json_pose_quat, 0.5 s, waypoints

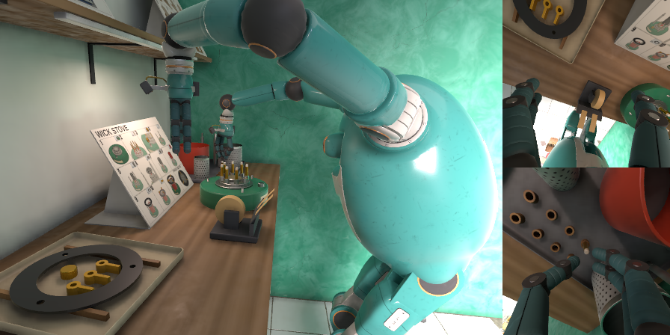R 647 -388 87, 7 -3 -100, 83 -55 7, 17, tips 0 -18 146, 12 17 147, -12 16 146. L 501 287 263, 1 0 -100, 50 -87 1, 126, tips 0 75 145, 12 -74 147, -12 -74 147. Base. Camera 148 945 386, 26 -94 -24, -96 -27 4
{"right": {"position": [0.647, -0.388, 0.087], "rotation": [0.029, 0.881, 0.471, 0.025], "gripper": 0.017, "thumb": [0.000, -0.018, 0.146], "index": [0.012, 0.017, 0.147], "middle": [-0.012, 0.016, 0.146]}, "left": {"position": [0.501, 0.287, 0.263], "rotation": [0.003, 0.966, 0.258, 0.004], "gripper": 0.126, "thumb": [0.000, 0.075, 0.145], "index": [0.012, -0.074, 0.147], "middle": [-0.012, -0.074, 0.147]}, "base": [0.000, 0.000, 0.000]}

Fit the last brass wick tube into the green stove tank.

{"right": {"position": [0.648, -0.390, 0.051], "rotation": [0.027, 0.881, 0.471, 0.032], "thumb": [0.000, -0.017, 0.146], "index": [0.012, 0.016, 0.147]}}
